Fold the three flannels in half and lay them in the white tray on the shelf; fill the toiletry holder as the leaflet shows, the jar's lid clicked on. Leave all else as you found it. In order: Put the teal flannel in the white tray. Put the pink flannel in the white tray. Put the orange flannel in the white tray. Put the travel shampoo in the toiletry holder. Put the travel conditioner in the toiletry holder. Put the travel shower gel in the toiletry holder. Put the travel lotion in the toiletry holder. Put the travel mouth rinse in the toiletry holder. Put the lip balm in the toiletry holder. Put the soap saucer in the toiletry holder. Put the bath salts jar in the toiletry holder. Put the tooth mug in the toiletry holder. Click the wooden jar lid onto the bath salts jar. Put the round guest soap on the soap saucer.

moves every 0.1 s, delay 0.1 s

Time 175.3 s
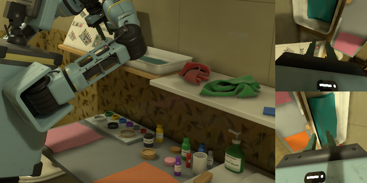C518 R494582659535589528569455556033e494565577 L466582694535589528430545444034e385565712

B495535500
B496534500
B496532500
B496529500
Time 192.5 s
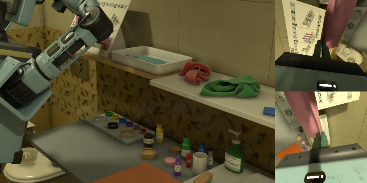C518 R463558675560565548550424541004e466552588 L435558710560564548450577460006e350553731

hold
hold
hold
hold
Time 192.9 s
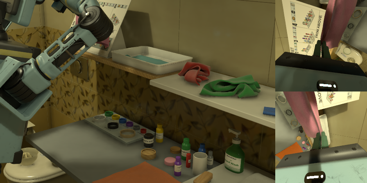C518 R463558675560565548550424541004e466552588 L435558710560564548450577460006e350553731

B500499500
B500496500
B501492500
R501500499501500500500 B502487500
B502482500
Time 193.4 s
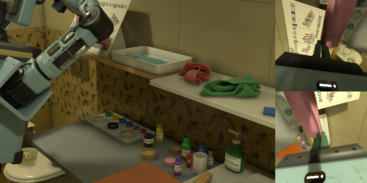C518 R463558675560564547550424541004e467552586 L436558709560564548450577460006e351553730

B502478500
B503474500
B504470500
B504468500
